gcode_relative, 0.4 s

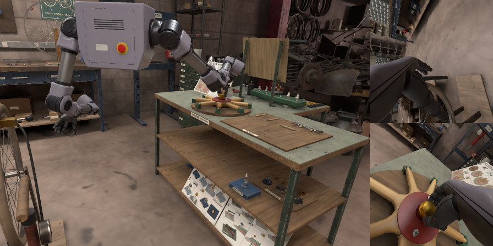R 570 -486 897, -1 -1 -100, 78 62 -1, 33, tips 15 24 124, 23 72 125, 5 71 125, -11 40 61, -27 38 56. L 189 445 667, -52 1 -85, -22 -97 12, 96, tips 15 12 123, 26 -105 124, 5 -106 125, -16 -106 122, -40 -102 103. Base. Camera -1030 -448 1232, 93 13 -33, 15 -99 4

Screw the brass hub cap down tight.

T1 G91 G1 X-1.4 Y1.5 Z-0.8 A-0.1 B-0.4 C-45.2 S17.0
T1 M100 (thumb) -0.1 6.5 -3.5
T1 M100 (index) 0.0 -3.3 -1.8
T1 M100 (middle) 0.0 -3.1 -1.7
T1 M100 (ring) -0.1 1.0 -4.1
T1 M100 (little) -0.1 1.0 -2.6
